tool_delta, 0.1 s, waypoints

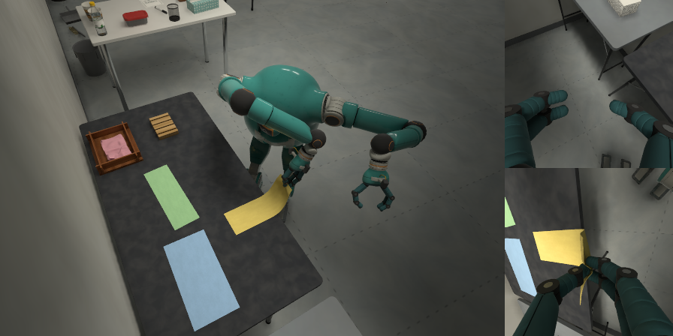R 185 1031 748, -36 91 -22, 80 42 43, 0, tips 0 -6 146, 12 4 148, -12 4 148. L 464 948 590, -4 82 -58, -100 0 6, 56, tips 0 37 134, 12 -36 136, -12 -36 136. Base. Camera 1136, 3 78 62, 100 -4 0

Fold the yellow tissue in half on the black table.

R498449492472500501501t500515492i500488494m500488494 L501501499500500501501t500501500i500500499m500500500 B500500500
